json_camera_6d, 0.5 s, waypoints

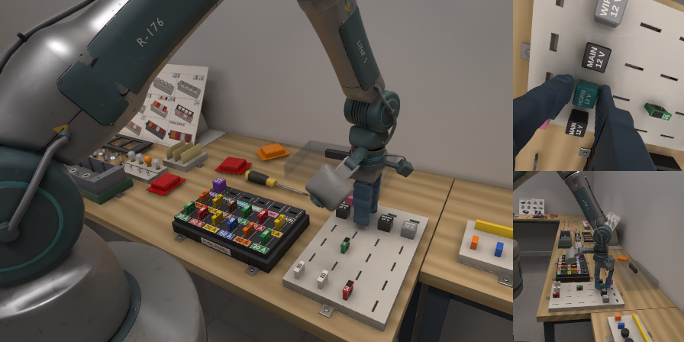R 231 102 757, 8 88 47, -57 43 -70, 33. Base. Camera 504, -9 -87 -49
{"arm": {"position": [0.231, 0.102, 0.757], "rotation": [0.815, 0.220, -0.536, -0.575, 0.427, -0.698], "gripper": 0.033}, "base": [0.000, 0.000, 0.000]}

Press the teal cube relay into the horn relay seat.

{"arm": {"position": [0.229, 0.106, 0.762], "rotation": [0.815, 0.216, -0.538, -0.574, 0.430, -0.697], "gripper": 0.033}, "base": [0.000, 0.000, 0.000]}
